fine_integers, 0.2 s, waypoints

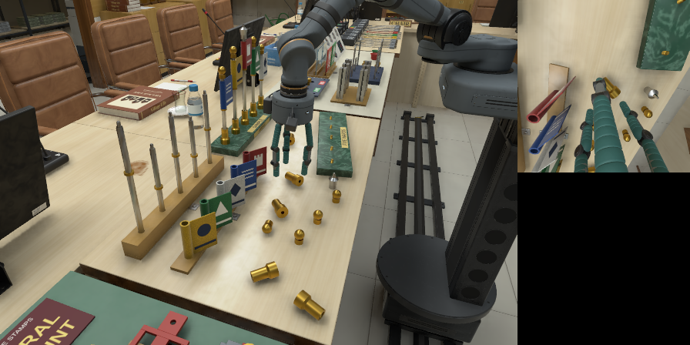R 513 402 57, 1 0 -100, -54 -84 -1, 70. Base. Camera 305 1204 535, 29 -81 -52, -94 -35 0
51306,40235,5734,-30084,8874,-70,6961,0,0,0

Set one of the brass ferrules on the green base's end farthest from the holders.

51582,39484,6934,-30573,7302,-148,4182,-1,-17,-1
